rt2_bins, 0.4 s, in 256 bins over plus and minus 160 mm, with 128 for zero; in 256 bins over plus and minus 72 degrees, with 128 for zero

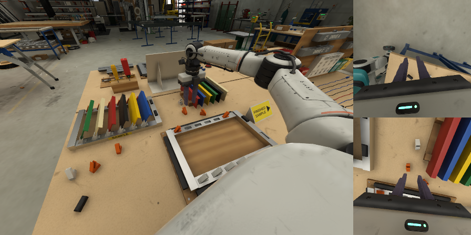R 550 -419 93, -1 0 -100, -13 -99 0, 38. L 391 350 168, 0 0 -100, 97 22 0, 29. Base. Head -34 43. Camera 138 -47 483, 60 -41 -68, -57 -82 0

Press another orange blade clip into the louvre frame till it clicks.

0 143 139 115 128 127 139 179 128 128 128 128 128 128 197 128 128 128 128 128
